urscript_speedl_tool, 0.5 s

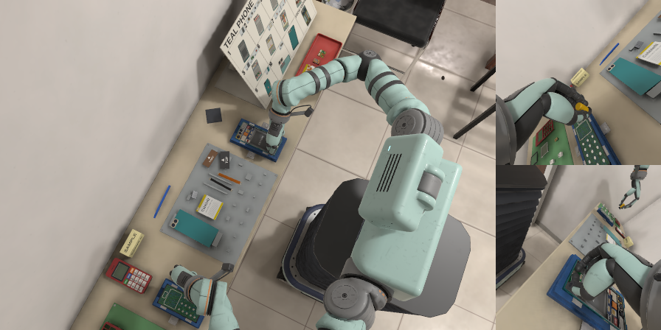R 85 1243 441, 7 100 -5, -47 -2 -88, 0, tips 15 30 90, 15 47 92, 5 37 56. L -163 1137 41, 0 100 0, 90 0 -43, 5, tips 12 -31 104, 22 -48 106, 5 -47 105. Base. Camera 1257, 0 96 29, 100 0 0

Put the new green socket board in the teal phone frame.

speedl(in_tool([0.000, 0.000, 0.000, 0.00, 0.00, 0.00]), a=5) # right
rq_move(236) # right
set_thumb([0.000, -0.014, 0.002]) # right
set_index([-0.002, 0.014, 0.002]) # right
set_middle([0.000, 0.000, 0.004]) # right
speedl(in_tool([0.000, 0.000, 0.000, 0.00, 0.00, 0.00]), a=5) # left
rq_move(255) # left
set_thumb([0.000, 0.000, 0.000]) # left
set_index([0.000, 0.000, 0.000]) # left
set_middle([0.000, 0.000, 0.000]) # left
set_base([0.000, 0.000, 0.000])
